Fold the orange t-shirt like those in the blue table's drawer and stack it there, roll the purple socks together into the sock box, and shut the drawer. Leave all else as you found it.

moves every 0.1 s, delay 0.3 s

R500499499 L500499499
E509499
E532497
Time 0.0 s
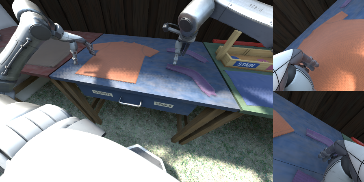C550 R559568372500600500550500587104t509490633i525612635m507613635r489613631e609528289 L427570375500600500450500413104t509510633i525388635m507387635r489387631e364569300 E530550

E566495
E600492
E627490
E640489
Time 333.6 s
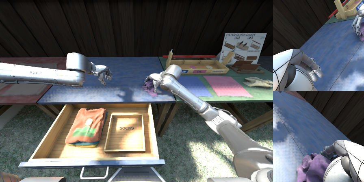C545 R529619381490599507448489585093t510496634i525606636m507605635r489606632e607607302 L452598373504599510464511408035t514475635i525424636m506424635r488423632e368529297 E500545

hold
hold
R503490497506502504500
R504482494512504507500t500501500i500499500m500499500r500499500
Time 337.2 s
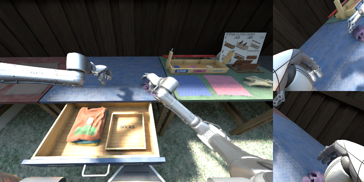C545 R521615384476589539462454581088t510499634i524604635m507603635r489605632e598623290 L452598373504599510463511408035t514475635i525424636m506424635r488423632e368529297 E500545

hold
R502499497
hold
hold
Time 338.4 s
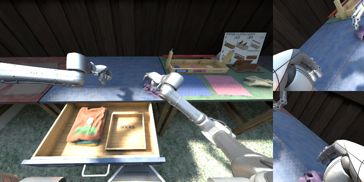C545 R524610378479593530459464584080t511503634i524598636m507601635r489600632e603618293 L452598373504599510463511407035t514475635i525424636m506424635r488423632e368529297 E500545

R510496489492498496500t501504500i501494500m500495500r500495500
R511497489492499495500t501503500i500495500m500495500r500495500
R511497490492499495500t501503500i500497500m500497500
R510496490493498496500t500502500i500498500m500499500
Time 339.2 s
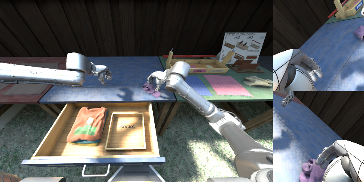C545 R531607369490599508452488587058t513514634i525587635m507588635r489587632e610607300 L452598373504599510463511407035t514475635i525424636m506424635r488423632e368529297 E500545

Rt500499500m499500500
Rm500501500
hold
hold
R499499505499498499500t499497500i500503500m500503500r500503500
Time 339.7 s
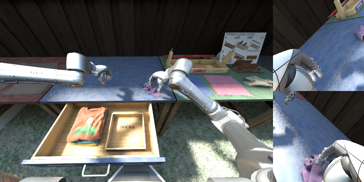C545 R533606367492600502451495587055t513515634i525586635m506587635r489587632e611604301 L452598373504599510464511407035t514475635i525424636m506424635r488423632e368529297 E500545

R498499510498497498500t499493500i500507500m500506500r500507500
R497499512497496498500t499492500i500508500m500507500r500508500
R497499512497496498500
R497498512497496498500
R497497511498496498500m500501500
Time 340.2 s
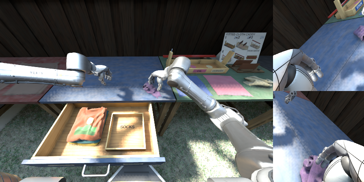C545 R533606370494600500448497586064t512511634i525591635m506591635r489592632e610602303 L452598373504599510464511407035t514475635i525424636m506424635r488423632e368529297 E500545

R495498511499496499500t499496500i500504500m500504500r500504500
R494501510500496500500t499493500i500508500m500508500r500507500
R493502510500496501500t499493500r500507500
R493502510500496501500m500505500
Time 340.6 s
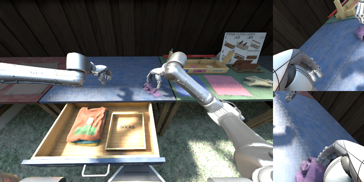C545 R531606375497600495443503582072t511507634i525595635m507595635r489596632e608598308 L452598373504599510463511407035t514475635i525424636m506424635r488423632e368529297 E500545

R493501510501496500500
R493501510501496500500t500498500i500502500m500503500r500503500
R494504509499497499500t499495500i500505500m500505500r500505500
R495506508498497498500
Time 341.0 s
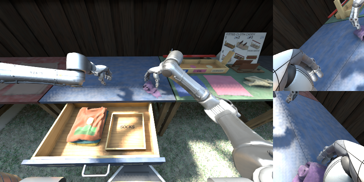C545 R528607379497600494438503579087t510499634i525602635m507602635r489603632e605597311 L452598373504599510464511407035t514475635i525424636m506424635r488423632e368529297 E500545

R495507507498497498500
R495507506498498498500
R497509504497499497500
R498509502497499497500
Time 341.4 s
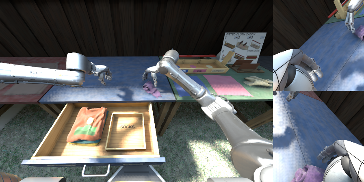C545 R526609383500600492434506575097t509494634i525607635m507607636r488608632e602595314 L452598373504599510464511407035t514475635i525424636m506424635r488423632e368529297 E500545

R499510500497500497500
R500511500497500497500i500499500m500499500r500499500
R500509500t500501500m500499500
R500507500499500499500t500506501i500496501m500498500
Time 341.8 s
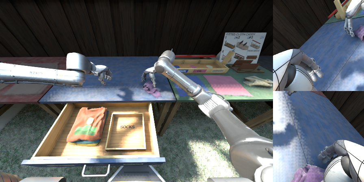C545 R525613385504599488433511574097t509494634i525607635m507607636r488608632e598594316 L452598373504599510464511407035t514475635i525424636m506424635r488423632e368529297 E500545

R500507499t500501500i500499500m500499500
R500506499t500501500i500499500r500497500
R500503499499500499500t499504500i500497500m500498500r500494500
Rt500500499i500499500m500497500r500498500
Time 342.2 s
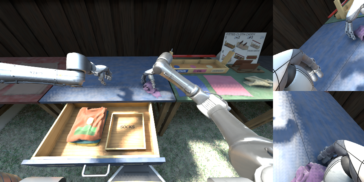C545 R524617385506599485434515573092t510497635i525605636m507606635r488607632e597594316 L452598373504599510463511407035t514475635i525424636m506424635r488423632e368529297 E500545

R500499500t500503499i500496500m500494500r500497500
Rt501504500r500496500
R500499499500500499500t501504500i500497500m500495500r500496500
Rt501504500i500497500m500495500r500496500
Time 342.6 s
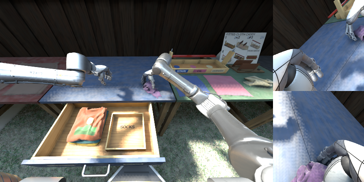C545 R524619385507598484434517573088t510500635i525603636m507604635r489603632e596595317 L452598373504599510464511407035t514475635i525424636m506424635r488423632e368529297 E500545

R500499499500500500500t501503500i500497500r500497500
Rt501503500i500497500
Rt500501500i500501500r500497500
Rt500506500i500498500m500498500r500495500
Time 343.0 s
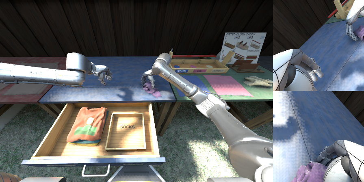C545 R524619385508598484434518573078t511504634i525599636m507597635r489598632e596594317 L452598373504599510464511407035t514475635i525424636m506424635r488423632e368529297 E500545

Rt500510500i500495500m500496500
R501500500499500500500t500511500i500494500
R501500500499500499500t500509500i500494500m500495500r500496500
R500499500499500499500t500507499i500494499m500494499r500494500
R499498499499500499500t500508499i500493499m500493499r500493500
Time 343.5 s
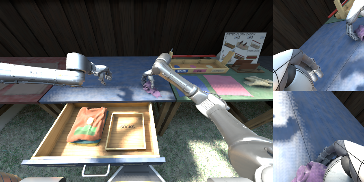C545 R524619385508598483434518573066t512512634i525594636m506593635r489593632e596594317 L452598373504599510463511407035t514475635i525424636m506424635r488423632e368529297 E500545

R499499499499500499500t500508499i500493500m500493500r500493500
R500499500499500499500t500508499i500493500m500494500r500494500
R500499500499500499500t500506499m500494500r500494500
R500499500499501499500t500503500i500496500m500495500r500494500
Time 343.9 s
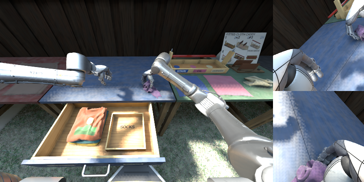C545 R524619385509598482434520573050t514521634i525587635m506586635r489586632e595594318 L452598373504599510464511407035t514475635i525424636m506424635r488423632e368529297 E500545

R500499500499501499500t499500500r500494500
R500499500499500499500t499498501m500497500
R499499500499500499500t499501500i500498500m500497500r500496500
R499499500499501499500t500506499i500495499m500496499
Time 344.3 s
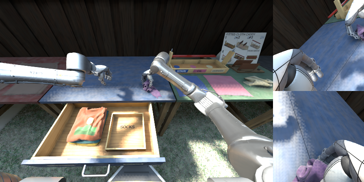C545 R524619386510597480435522573037t515527633i525581635m506580635r489580632e594593319 L452598373504599510463511407035t514475635i525424636m506424635r488423632e368529297 E500545

R500499500499501499500t500509498i500494499m500496499r500498500
R500499500498500499500t500509498i500495499m500496499r500498500
R499499500498500499500t500506499i500497500m500497500r500498500
R499498500499501498500t499504500i500497500m500497500r500497500
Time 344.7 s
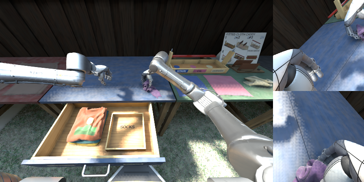C545 R523619386512597478436524573034t515527633i525578635m506576635r489574632e592592320 L452598373504599510464511407035t514475635i525424636m506424635r488423632e368529297 E500545

R499499500499501498500t499503500
Rt499501500r500497500
R500499500498500499500t499502500i500498500m500497500r500497500
R500498500t500504499i500497499
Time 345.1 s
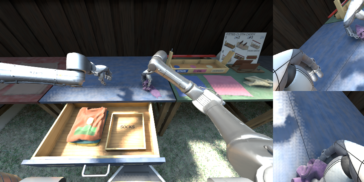C545 R523618386514596476437528573021t516535632i525572634m506572634r489572632e591591321 L452598373504599510464511407035t514475635i525424636m506424635r488423632e368529297 E500545

R499498500499501499500t500505499m500497500r500498500
R499499500499501499500t500505499i500497500m500497500r500498500
R500500501499501499500t499504499
R500500501499501499500t499503500i500497500r500498500
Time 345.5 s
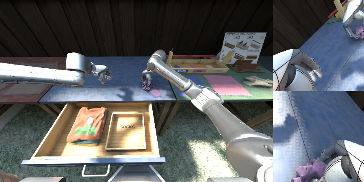C545 R523618387515595474438530572018t516536632i525570634m506570634r489569632e589589322 L452598373504599510464511407035t514475635i525424636m506424635r488423632e368529297 E500545

R500499500499501499500t500504499m500497499r500498500
R499499499499500499500t500504499i499497499
R500499499t500505499m500497500r500498500
Rt500504499
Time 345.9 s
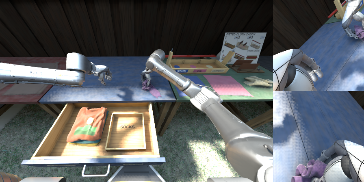C545 R522618387516594472440532573014t517538632i525568634m506568635r489567632e588589323 L452598373504599510464511407035t514475635i525424636m506424635r488423632e368529297 E500545

Rt500504499i500497500
Rt500504499r500499500
R501499499t499502499i500498500
R502499499t499497500i500502500m500502499r500504500
R503498499501500501500t498490501i500508500m500508500r500510500
R503498500t498487502i501510501m500510501r500513499
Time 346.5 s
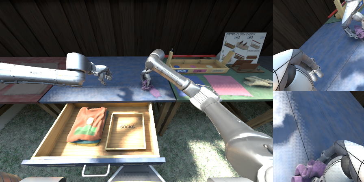C545 R522618387517594471440533572012t517539633i524567635m506567635r489564632e587588323 L452598373504599510463511407035t514475635i525424636m506424635r488423632e368529297 E500545

R503498500501500501500t498488502m500509501
R503498500501500501500t499493500m500504500
Rt500499500i500499500m500500499r500500501
R502498499501500501500t500498500i500502500m500502500r500503500
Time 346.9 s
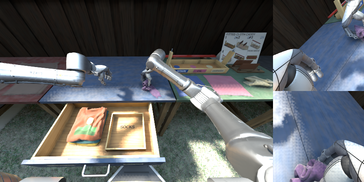C545 R523618388516595472439532573031t515528634i525575635m506575635r489575631e588588323 L452598373504599510463511408035t514475635i525424636m506424635r488423632e368529297 E500545

R502498498502500501500t499495500i500506500m500506500r500506500
R502498498t499491500i500510500m500509500r500509500
R502498498501501501500t498489500i500511500m500511500r500511500
R501498498501501501500i500508500m500508500
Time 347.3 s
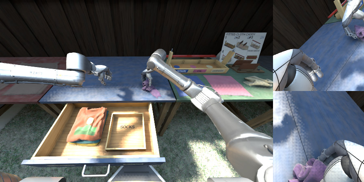C545 R523618388515595473439530573038t514523634i525577636m506578635r489578631e589588323 L452598373504599510464511407035t514475635i525424636m506424635r488423632e368529297 E500545

R501498498501500501500
R501497498501500501500
R502496498501500501500
R502494497502500502500t499496500i500504500m500504500r500504500
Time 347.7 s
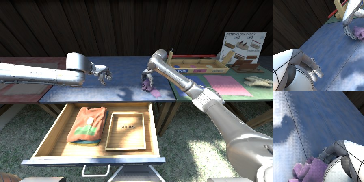C545 R524617387514596475439528574061t512512634i525589636m507589635r489590631e590589322 L452598373504599510463511407035t514475635i525424636m506424635r488423632e368529297 E500545

R502492497502500502500t499494500i500506500m500506500r500506500
R502490498502500501500
R502488498502500502500t500499499i500501500m500501500r500501500
R503485496504500503500
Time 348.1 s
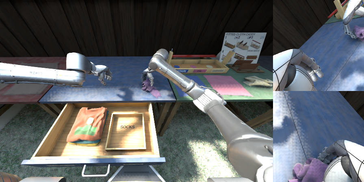C545 R524616387512597477439525575066t512510634i525592636m507592635r489593631e592590321 L452598373504599510463511408035t514475635i525424636m506424635r488423632e368529297 E500545

R505482494506500505500
R506481493506501505500
R506483492506501505500t501503500i500498500m500498500r500498500
R508487488507501506500t501506501i500496500m500495500r500495500
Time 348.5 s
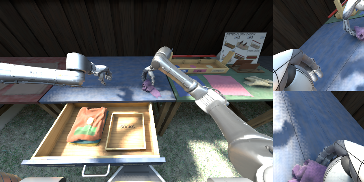C545 R525610386509598482438520576071t512508634i525595636m507595635r489595631e594589320 L452598373504599510463511407035t514475635i525424636m506424635r488423632e368529297 E500545

R511492484507501506500m500495500r500495500
R514495483507502506500i500496500m500495500r500496500
R512496485506501506500t500503500i500499500m500499500r500495500
R507497491t500498500r500499500
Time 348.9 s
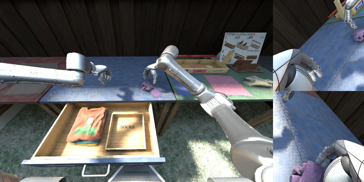C545 R527604383500600491438507578064t512511634i525592636m507592635r489592631e600592316 L452598373504599510463511408035t514475635i525424636m506424635r488423632e368529297 E500545

R502499496501500501500t500499500i499500500m500499500
Rt500503500i499497500m500498500r500501500
R500500499t500501500i500498500m500499500
R501500499501500501500t500503500i500498500m500499500r500497500
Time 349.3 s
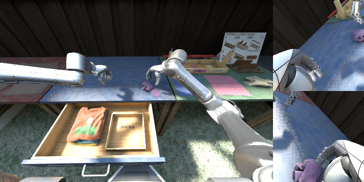C545 R530603379494600499439497579060t512513634i525590636m506589635r489588631e607597309 L452598373504599510463511408035t514475635i525424636m506424635r488423632e367529297 E500545

R502504499506501504500m500498500r500498500
R504508499510502508500t501504500i500495500m500495500r500495500
R505509499512502509500t501504500m500495500r500496500
R505510500512501510500i500495500m500496500
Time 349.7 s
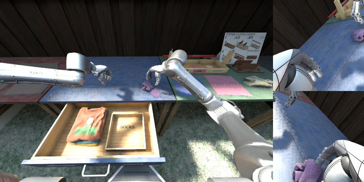C545 R530604379493600500439496579057t513515634i525588636m506588635r489587631e607597309 L452598373504599510463511407035t514475635i525424636m506424635r488423632e368529297 E500545

R504510500512501510500t500506499r500498500
R504511499512502509500t500500499r500499500
R502511498511502508500t500501500i500499500r500498500
R501512498510501507500t500499500r500499500
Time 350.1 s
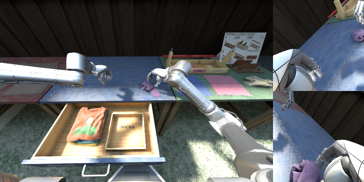C545 R531607379482597515442478578048t513519634i525583636m506583635r489583631e610607299 L452598373504599510463511408035t514475635i525424636m506424635r488423632e368529297 E500545

R500513499510501507500i500499500m500499500
R500512499509501506500t500501500i500498500m500498500r500498500
R501509499506500505500t500503500i500497500m500499500
R501505499504500503500t500499500i500499500r500499500
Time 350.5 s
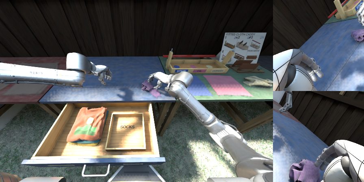C545 R532611380472591530447459575045t514520634i525581636m506582635r489582631e610617288 L452598373504599510463511408035t514475635i525424636m506424635r488423632e368529297 E500545

R500503500504500503500t500500501
R499503499504500503500t500501500i500497500m500498500r500498500
R500502499504501503500t501506500i500494500m500494500r500494500
R501501499504501503500t501509500m500491500r500491500
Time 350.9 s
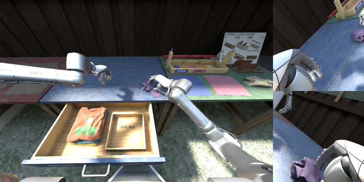C545 R532615380466586538451449571042t514522634i525579636m506580635r489580631e609624280 L452598373504599510463511407035t514475635i525424636m506424635r488423632e368529297 E500545

R500501499505500504500t501505500i500494500m500495500r500495500
R500501499505500504500t501504500i500494500m500495500r500495500
R500501499505500504500t500500499i500499500m500499500
R501501499505501503500t500506499i500497499m500498500
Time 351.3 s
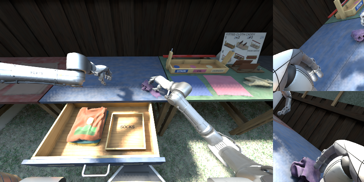C545 R531616381462581544454442567030t515527634i525574636m506574635r489573631e607627277 L452598373504599510463511407035t514475635i525424636m506424635r488423632e368529297 E500545

R501501499505501503500t500501500i500499500m500498500
R500501499505500504500t501504501i500496500m500495500r500497500
R500501499504500503500t501505501i500496500m500495500r500495500
R500501499503500502500t501504500i500494500m500495500r500495500
